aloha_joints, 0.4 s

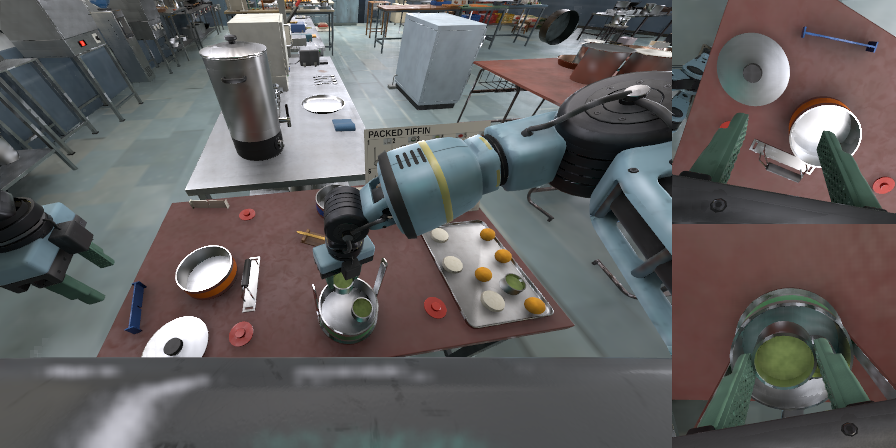R joints 117 11 -117 108 -85 63 69, 376 -15 123, 0 0 -100, 39 -92 0, 51. L joints 125 89 -102 131 96 -96 -25, 310 400 246, 1 0 -100, 92 38 1, 60. Torso joints 488. Base. Head 0 49. Camera 130 0 589, 66 0 -75, 0 -100 0
[2.190, 1.550, -1.782, 2.290, 1.674, -1.679, -0.436, 0.55, 2.043, 0.196, -2.047, 1.878, -1.486, 1.098, 1.212, 0.46, 0.488, 0.000, 0.000, 0.000, 0.000, 0.850]

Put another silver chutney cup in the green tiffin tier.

[2.190, 1.550, -1.782, 2.290, 1.674, -1.679, -0.436, 0.55, 2.031, 0.193, -2.055, 1.872, -1.499, 1.091, 1.214, 0.37, 0.488, 0.000, 0.000, 0.000, 0.000, 0.848]
